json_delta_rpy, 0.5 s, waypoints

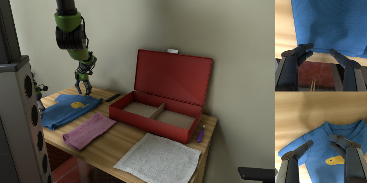R 495 -247 40, -2 -2 -100, -70 -71 2, 41, tips 0 -29 145, 12 28 147, -12 29 146. L 266 -21 40, 2 2 -100, -70 -71 -3, 42, tips 0 30 145, 12 -29 147, -12 -29 147. Base. Camera -679 -292 527, 89 -24 -39, -25 -97 2

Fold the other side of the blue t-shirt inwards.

{"right": {"position": {"x": 0.1, "y": 0.1, "z": -24.4}, "rotation": {"roll": 0.0, "pitch": -0.1, "yaw": 0.0}, "thumb": {"thumb_x": 0.0, "thumb_y": -0.1, "thumb_z": 0.1}, "index": {"index_x": 0.0, "index_y": -0.7, "index_z": -0.4}, "middle": {"middle_x": 0.0, "middle_y": -0.7, "middle_z": -0.4}}, "left": {"position": {"x": 0.1, "y": 0.3, "z": -24.8}, "thumb": {"thumb_x": 0.0, "thumb_y": 0.2, "thumb_z": 0.0}, "index": {"index_x": 0.0, "index_y": 0.2, "index_z": 0.0}, "middle": {"middle_x": 0.0, "middle_y": -0.4, "middle_z": 0.0}}, "base": {"forward": 0.1, "left": 0.1, "turn_left": 0.0}}
